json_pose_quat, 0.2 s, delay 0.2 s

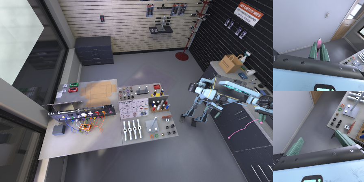R 479 -182 477, 63 -20 -75, -31 -95 0, 108. L 491 176 652, 90 0 -44, 1 -100 1, 12. Base. Camera 1283 -788 1642, -54 -19 -82, -37 93 3
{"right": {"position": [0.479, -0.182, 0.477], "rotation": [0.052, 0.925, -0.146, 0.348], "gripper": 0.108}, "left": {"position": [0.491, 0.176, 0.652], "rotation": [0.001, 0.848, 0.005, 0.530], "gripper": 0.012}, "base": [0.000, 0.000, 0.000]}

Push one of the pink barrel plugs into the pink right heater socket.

{"right": {"position": [0.478, -0.182, 0.477], "rotation": [0.052, 0.924, -0.146, 0.349]}, "left": {"position": [0.489, 0.176, 0.653], "rotation": [0.000, 0.847, 0.005, 0.531], "gripper": 0.000}, "base": [0.015, 0.013, -0.030]}
